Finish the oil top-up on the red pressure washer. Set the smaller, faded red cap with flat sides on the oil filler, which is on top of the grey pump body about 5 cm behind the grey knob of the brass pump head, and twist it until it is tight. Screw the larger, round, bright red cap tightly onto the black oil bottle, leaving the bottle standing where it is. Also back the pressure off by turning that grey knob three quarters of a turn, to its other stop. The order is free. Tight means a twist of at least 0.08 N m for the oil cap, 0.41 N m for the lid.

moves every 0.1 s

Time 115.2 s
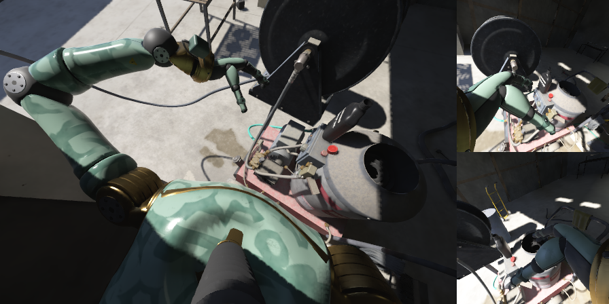C569 R605566243474559576596517520081t513490603i518589604m503590605e582587185 L515571313565556449445489417081t513510603i518411604m503411605e421551297 E520569

R498500499 L498500499
E490496
E465485
E432471
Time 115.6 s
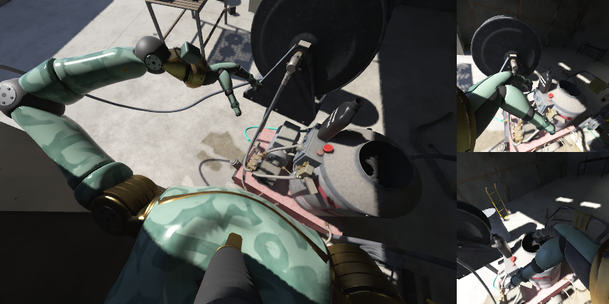C567 R604566251468559574595517528081t513490603i518589604m503590605e586588191 L509571313569556454451489413081t513510603i518411604m503411605e417552290 E516567

E404460
E393455
R499499499 E402459
E430471
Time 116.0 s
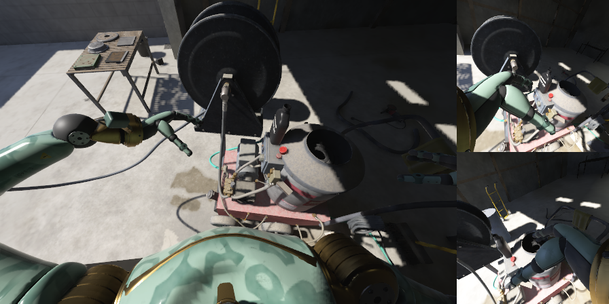C557 R588569290440559554574517565081t513490603i518589604m503590605e597590228 L476574307582556487492489401081t513510603i518411604m503411605e402554247 E491556

hold
hold
hold
hold
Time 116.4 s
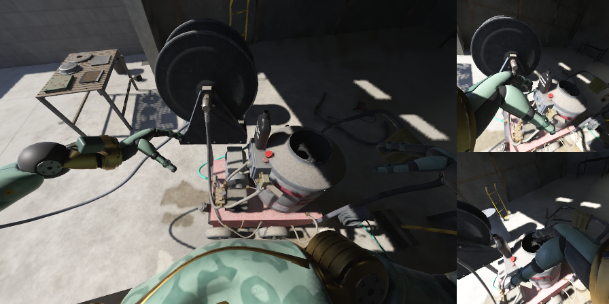C555 R583569297435559548568517571081t513490603i518589604m503590605e597591237 L469574304583556495501489401081t513510603i518411604m503411605e401555238 E486554

hold
hold
R499501500
R495504509500501499500
R490508520500502497500
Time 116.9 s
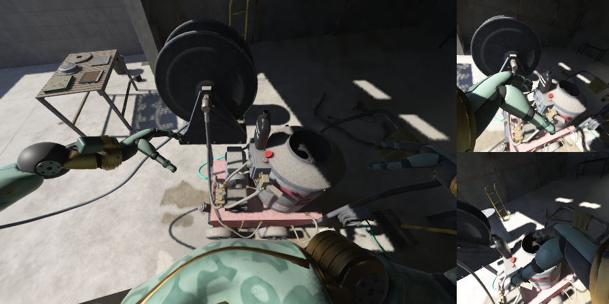C554 R582570300436560549569516570081t513490603i518589604m503590605e597591237 L469574304583556495501489401081t513510603i518411604m503411605e401555238 E486554

R486512530500503496500 L499500499
R483515537501503495500
R482516539501504495500
R482516539501504495500
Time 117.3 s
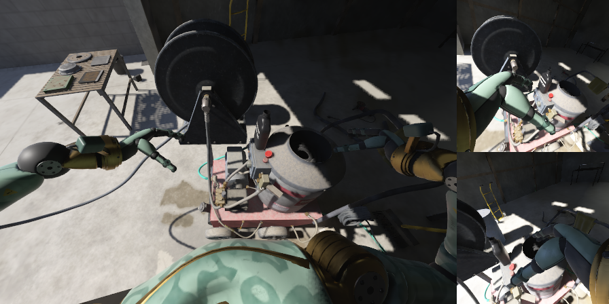C555 R575577317443564552573511567081t513490603i518589604m503590605e599588241 L469574304583556495501489401081t513510603i518411604m503411605e401555238 E486554

R482516540501504494500
R482516540501504494500
R482516539501504495500
R482516539500504495500
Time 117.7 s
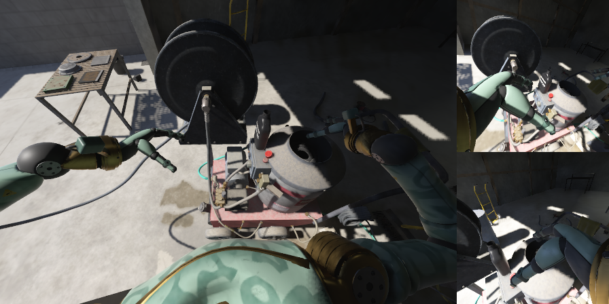C555 R568585335451568555577505563081t513490603i518589604m503590605e601580253 L470574304583556495501489401081t513510603i518411604m503411605e401555238 E486554

R484514535500504495500
R486512529501503496500
R490508520501502497500
R494505512501502498500
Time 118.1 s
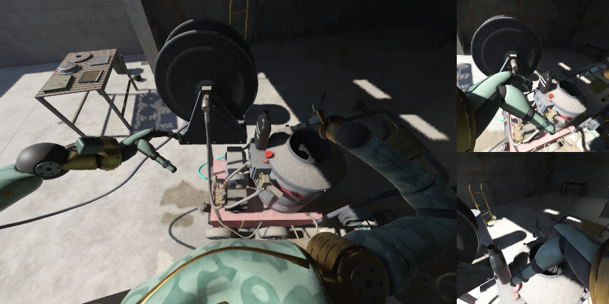C555 R563590346457571556580500560081t513490603i518589604m503590605e599574265 L470574304583556495501489401081t513510603i518411604m503411605e401555237 E486554

R497502505
hold
hold
hold
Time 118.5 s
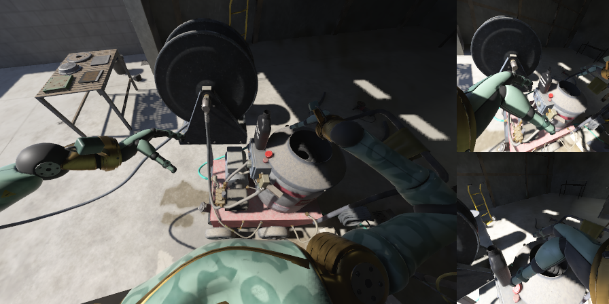C555 R562590347458571557580500559081t513490603i518589604m503590605e598573267 L470574304583556495501489401081t513510603i518411604m503411605e401555237 E486554

hold
hold
R498499498
hold
R499499497
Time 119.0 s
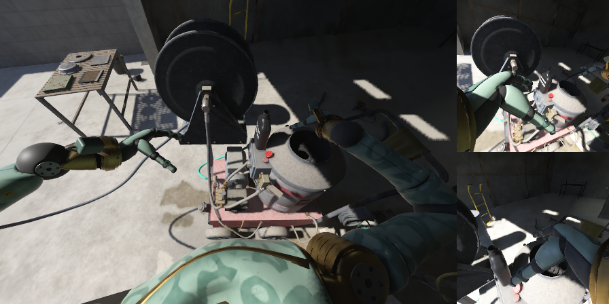C555 R562590347458571557580500559081t513490603i518589604m503590605e598573267 L470574304583556495501489401081t513510603i518411604m503411605e401555237 E486554

hold
hold
hold
R499501499 L499502498
R499505499e499504503 L499506498e500506502
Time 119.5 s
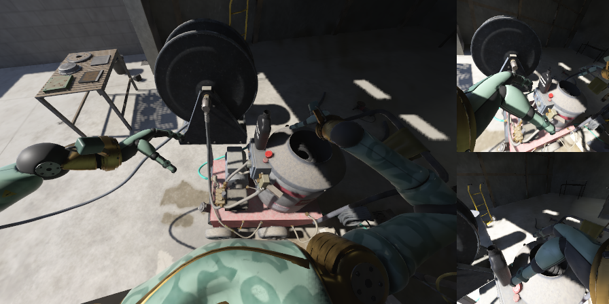C555 R562590347458571557580500559081t513490603i518589604m503590605e598573267 L470575304583556495501489401081t513510603i518411604m503411605e401555237 E486554

R499510498e499511502 L499511499e501512502
R499516498e499517502 L499516499e501517502
R499521499e499520502 L500521498e500520502
R500525499e499521501 L500525498e500523502
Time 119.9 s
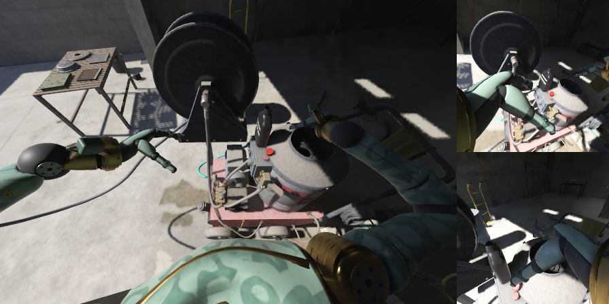C555 R562590347458571557580500559081t513490603i518589604m503590605e598573267 L470575304583556495501489401081t513510603i518411604m503411605e401555237 E486554

R500524498e500521501 L499525498e500522502
R499521498e499520502 L499522498e500521502
R499519498e499519503 L500520498e500520502
R499520498e499519502 L499520498e500520502
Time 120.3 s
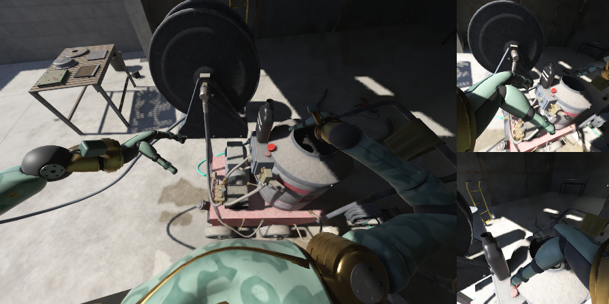C555 R562591347458571557580500559081t513490603i518589604m503590605e598573267 L470576304583556495501489401081t513510603i518411604m503411605e401556237 E486554

R499519499e499519502 L499519498e501520502
R499519499e499519503 L499520499e501520502
R499520499e499520502 L500521499e501520502
R500520498e499520502 L500521498e500521502
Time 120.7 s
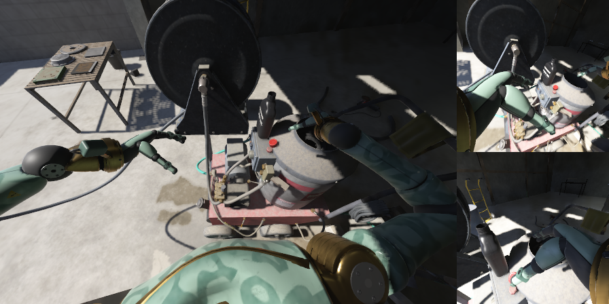C555 R562591347458571557580500559081t513490603i518589604m503590605e598573267 L470576304583556495501489401081t513510603i518411604m503411605e401555237 E486554

R500520498e499520502 L499520498e500521501
R499521498e499520502 L499521498e500521501
R499521499e499520502 L500521498e500521502
R499519499e499519502 L500520499e500520502
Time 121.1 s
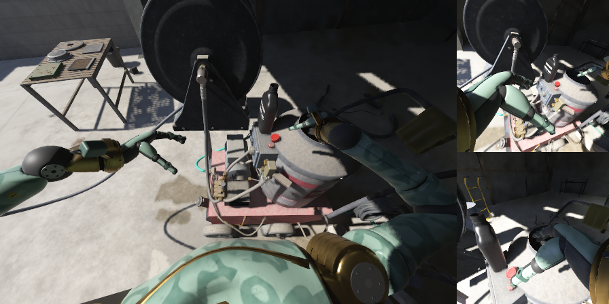C555 R562592347458571557580500559081t513490603i518589604m503590605e598573267 L470576304583556495501489401081t513510603i518411604m503411605e401556237 E486554

R499518499e499519502 L499519499e501519502
R499519498e499519502 L499519498e500520501
R500517498e499519502 L499517498e501519501
R500512498e499517503 L500513498e501517502
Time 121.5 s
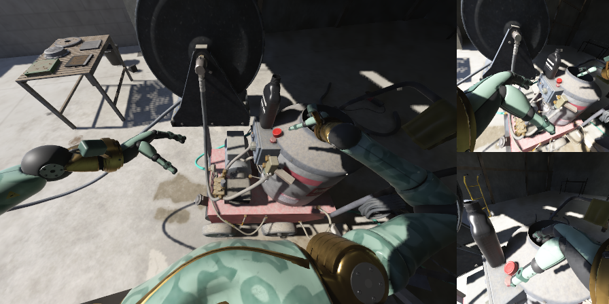C555 R562591347458571557580500559081t513490603i518589604m503590605e598574267 L470576304583556495501489401081t513510603i518411604m503411605e401556237 E486554

R499505499e499509503 L500507498
hold
L499500499
hold
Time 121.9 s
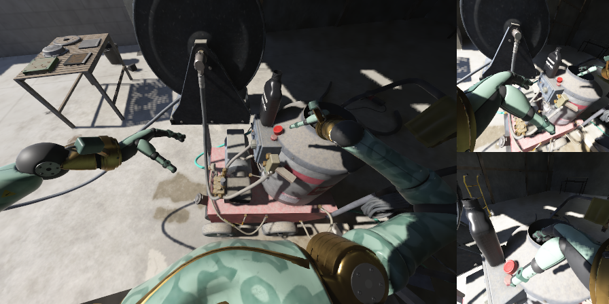C555 R562590347458571557580500559081t513490603i518589604m503590605e598573268 L470574304583556495501489401081t513510603i518411604m503411605e401555237 E486554

hold
Lt501500500i500499500
Lt517490502i501494498m500496500
Lt542465496i502486493m500488497
Lt549440481i504474483m500474491
